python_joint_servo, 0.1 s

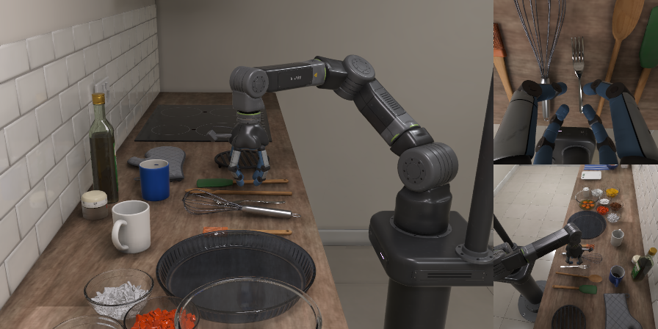R joints 55 52 93 94 128 -90 -8, 494 24 79, -1 1 -100, -67 -74 0, 41, tips 0 -30 146, 27 0 146, 0 27 146, -27 0 146. Camera 516 1296 563, -1 -94 -33, -100 1 1
arm.servo_j([0.960, 0.910, 1.629, 1.636, 2.241, -1.578, -0.137])
arm.gripper.move(0.041)
arm.move_thumb(0.000, -0.030, 0.146)
arm.move_index(0.027, 0.000, 0.146)
arm.move_middle(0.000, 0.027, 0.146)
arm.move_ring(-0.027, 0.000, 0.146)

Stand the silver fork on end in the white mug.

arm.servo_j([0.974, 0.930, 1.588, 1.672, 2.206, -1.525, -0.215])
arm.gripper.move(0.044)
arm.move_index(0.030, 0.000, 0.146)
arm.move_middle(0.000, 0.030, 0.146)
arm.move_ring(-0.030, 0.000, 0.146)
